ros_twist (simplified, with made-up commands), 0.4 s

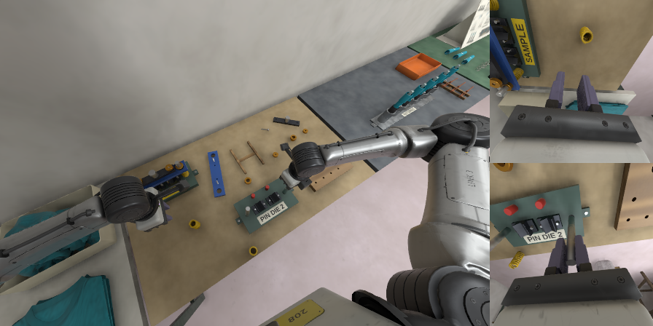R 341 -265 144, 0 0 -100, 11 -99 0, 15. L 400 161 196, 0 0 -100, -100 -1 0, 25. Base. Head -24 62. Camera 218 -26 700, 42 -19 -89, -41 -91 0

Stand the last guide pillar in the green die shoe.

right_twist: {linear: {x: 0.002, y: -0.001, z: -0.025}, angular: {x: 0.00, y: 0.00, z: 0.00}}
right_gripper: {position: 0.000}
left_twist: {linear: {x: 0.000, y: 0.000, z: 0.000}, angular: {x: 0.00, y: 0.00, z: 0.00}}
left_gripper: {position: 0.025}
cmd_vel: {linear: {x: 0.000, y: 0.000}, angular: {z: 0.000}}
head: {pan: 0.00, tilt: 0.00}
